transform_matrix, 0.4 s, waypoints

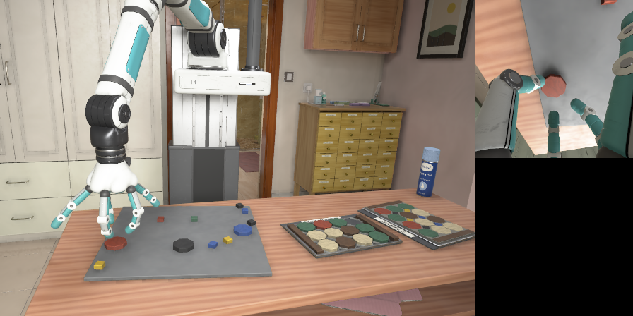R 607 -222 60, 0 0 -100, 88 48 0, 54, tips 0 -35 147, 112 -36 129, 21 28 147, -21 28 147, -112 -37 129. Base. Camera 1347 -52 412, -96 13 -26, 13 99 4
matrix: -0.477 0.879 -0.005 0.607 0.879 0.477 -0.001 -0.222 0.002 -0.005 -1.000 0.060; gripper: 0.054; thumb: 0.000 -0.035 0.147; index: 0.112 -0.036 0.129; middle: 0.021 0.028 0.147; ring: -0.021 0.028 0.147; little: -0.112 -0.037 0.129
base: 0.000 0.000 0.000

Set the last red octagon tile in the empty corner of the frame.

matrix: -0.477 0.879 -0.005 0.607 0.879 0.477 0.000 -0.222 0.002 -0.005 -1.000 0.025; index: 0.112 -0.037 0.129; middle: 0.021 0.029 0.147; ring: -0.020 0.028 0.147; little: -0.112 -0.036 0.129
